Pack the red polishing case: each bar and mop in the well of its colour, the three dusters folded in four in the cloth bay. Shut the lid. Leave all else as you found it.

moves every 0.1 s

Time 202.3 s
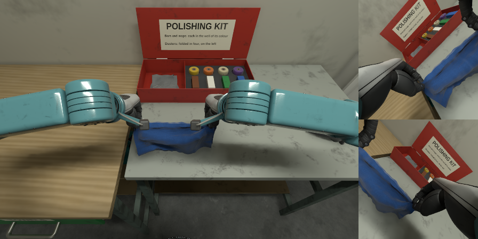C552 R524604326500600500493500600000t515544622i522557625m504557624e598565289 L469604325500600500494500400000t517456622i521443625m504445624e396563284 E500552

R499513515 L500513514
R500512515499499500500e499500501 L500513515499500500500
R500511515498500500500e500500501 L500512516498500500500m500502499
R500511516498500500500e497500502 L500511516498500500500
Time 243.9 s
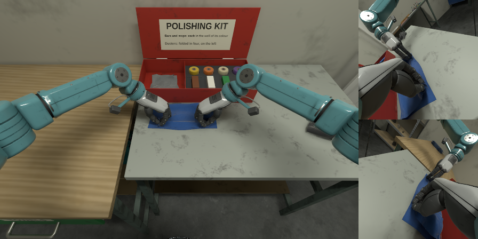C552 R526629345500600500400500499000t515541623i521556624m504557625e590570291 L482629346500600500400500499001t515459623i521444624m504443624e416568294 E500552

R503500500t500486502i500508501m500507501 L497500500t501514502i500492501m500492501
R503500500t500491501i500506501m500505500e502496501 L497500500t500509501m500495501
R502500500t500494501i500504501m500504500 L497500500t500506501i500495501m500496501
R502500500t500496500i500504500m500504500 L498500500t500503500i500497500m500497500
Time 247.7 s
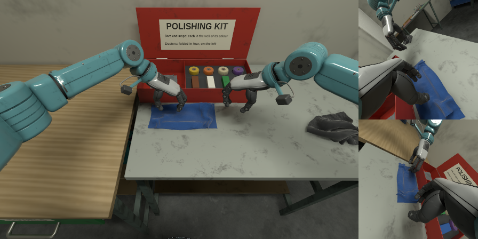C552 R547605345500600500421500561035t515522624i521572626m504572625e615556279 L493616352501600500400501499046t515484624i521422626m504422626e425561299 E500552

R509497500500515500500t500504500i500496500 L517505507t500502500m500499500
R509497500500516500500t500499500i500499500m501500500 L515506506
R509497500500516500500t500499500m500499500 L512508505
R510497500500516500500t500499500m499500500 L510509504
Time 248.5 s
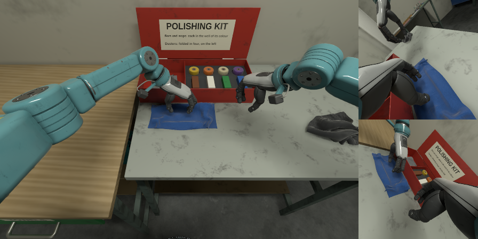C552 R555602345500600500455500590028t515525624i521568625m504569625e619555274 L502623356501600500400501499049t515485624i521421626m504421626e440563300 E500552

R509496500500515499500t500503500i500497500m500499500 L504511502
R509497500500514500500t500506499i500496499m500498499 L504510502
R507497500500511500500t500501500i500499500m500499500 L503508502
R504499500500507500500t500499500i500502500 L502505501
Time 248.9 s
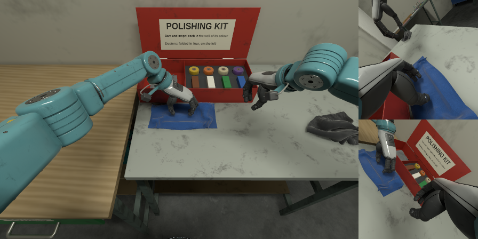C552 R558601345500600500472500596023t515528624i521565625m504568625e620554274 L503627357501600500400501499049t515485624i521421626m504421626e445564300 E500552

Rt500497501
R500500500500501500500 L500501500
hold
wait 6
L500501500
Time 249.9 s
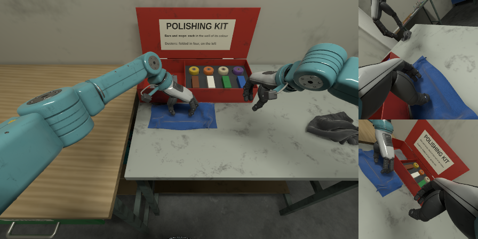C552 R558601345500600500474500596027t515526625i521568625m504568625e620554274 L503627357501600500400501499049t515485624i521421626m504421626e445564299 E500552

L501502500
L502503500
L502504500
L502505500
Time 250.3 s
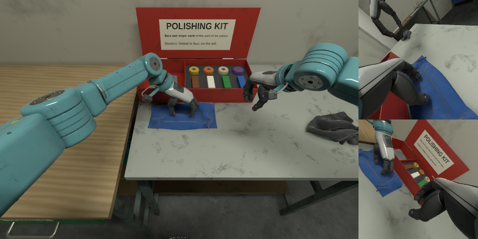C552 R558601345500600500474500596027t515526625i521568625m504568625e620554274 L504628357501600500400501499049t515485624i521421626m504421626e447565299 E500552

L501505500
L500505500
L500504500
L500503500
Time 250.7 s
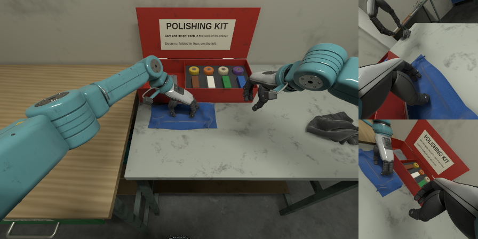C552 R558601345500600500474500596027t515526625i521568625m504568625e620554274 L504630357501600500400501499049t515485624i521421626m504421625e448565299 E500552

L500502500
Lm500499500
R500501500
hold
Li499499500
R500500500
Lm501499500
L500503500i500499499
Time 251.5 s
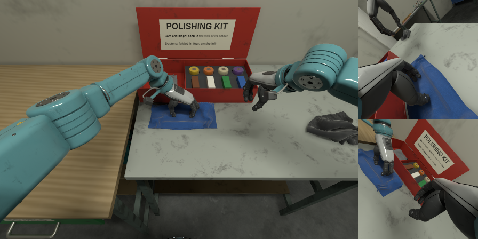C552 R558601345500600500474500596027t515526625i521568625m504568625e620554274 L504630357501600500400501499050t515486624i521421626m504421625e449565299 E500552

L499503500t500497500i500502500m500501500
L498503500t500490499i500506499m500503499
L497503500t501484498i500510499m500505499
L497503500t501483497i500510498m500506499
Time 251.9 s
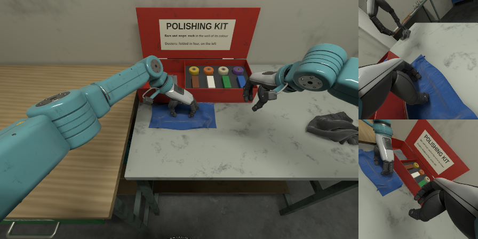C552 R558601345500600500474500596027t515526625i521568625m504568625e620554274 L504630357501600500400501499040t515479624i521426625m504423624e449565299 E500552

L497502500t501487498i500508499m500506500
Lt501491498i500507499m500506499
L497501500t500494499i500506500m500505500
L497501499t500495499i500505500m500505500
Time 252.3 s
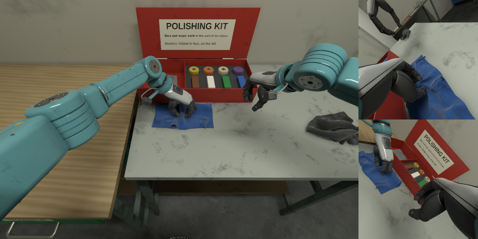C552 R558601345500600500474500596027t515526625i521568625m504568625e620554274 L503631357501600500400501499018t516466621i521435623m504431624e448566299 E500552

L497501500t500495499i500505499m500504500
L497501500t500495500m500504500
Lt500496500i500504500m500504500
L498501500t500496500i500504500m500504500
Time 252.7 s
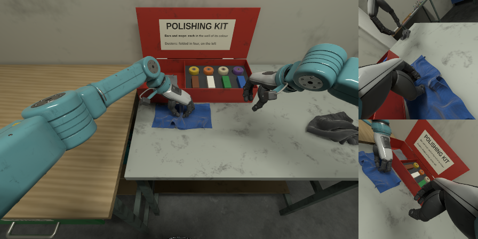C552 R558601345500600500474500596027t515526625i521568625m504568625e620554274 L502631357501600500400501499008t516461621i521440623m505435624e446566299 E500552

L497501500t500496499i500504500m500504500
L497501500t500495499i500505499m500504500
L497501500t500495499i500505499m500504500
hold
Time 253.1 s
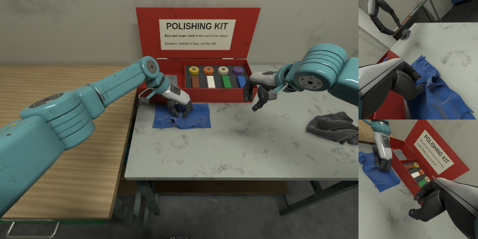C552 R558601345500600500474500596027t515526625i521568625m504568625e620554274 L501631357501600500400501499002t516458621i521443623m505440624e445566299 E500552

L497501500t500495499i500505499m500503500
L496501500m500503499
L496501500t501495498i500506498m500503499
Lt501494498i500507498m500503499
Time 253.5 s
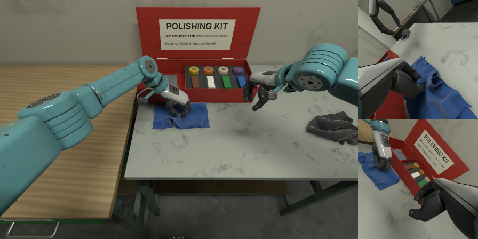C552 R558601345500600500474500596027t515526625i521568625m504568625e620554274 L500631357501600500400501499000t516457621i521443624m505442624e444566299 E500552

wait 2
Lm500502500
hold
Lt500493498i499507498
Lm500503499
hold
Lt501489496i499509497m500504499
L499501500t501487495i499511496m500505498
L499499499
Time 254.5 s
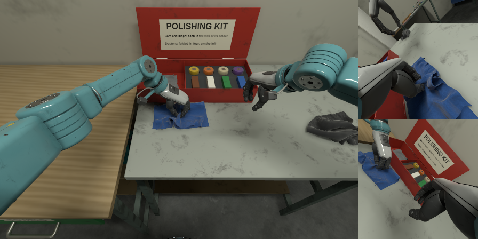C552 R558601345500600500474500596027t515526625i521568625m504568625e620554274 L499630357501600500400501499000t516458622i521444625m504444624e444566299 E500552

L499496498t502487495i500512496
L500493498t502486494
L501490498
L500489498m500504499
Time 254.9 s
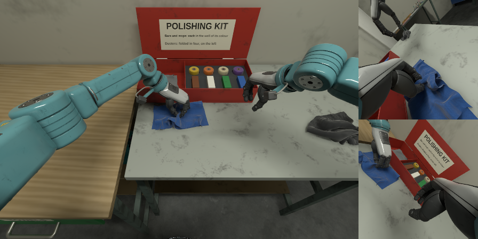C552 R558601345500600500474500596027t515526625i521568625m504568625e620554274 L499628356501600500400501499000t516458622i522445625m504446623e440566299 E500552

L500489498i498512495
L500489498t501485494
L501489498e493493502
L501490497m500504498
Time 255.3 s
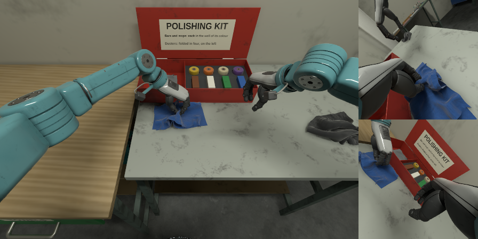C552 R558601345500600500474500596027t515526625i521568625m504568625e620554274 L500623355501600500400501499000t515458622i521444625m504446624e437564300 E500552

L500490497500500501500
L500491498i500513495
L500493499
L500496499
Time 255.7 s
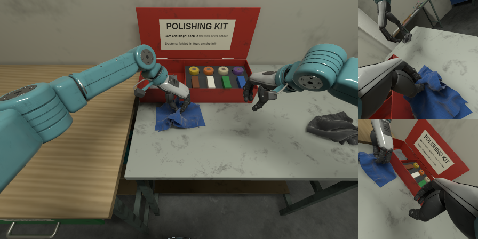C552 R558601345500600500474500596027t515526625i521568625m504568625e620554274 L499620354500600500400500499000t516458622i522445625m504447624e435562300 E500552

Lt502484494
L500499500
hold
hold
L500498499
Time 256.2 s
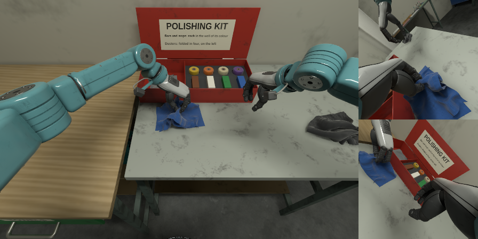C552 R558601345500600500474500596027t515526625i521568625m504568625e620554274 L499619354500600500400500499000t516457623i522445625m504447624e434562300 E500552

L500495499
L499491498
L499487497
L499484496
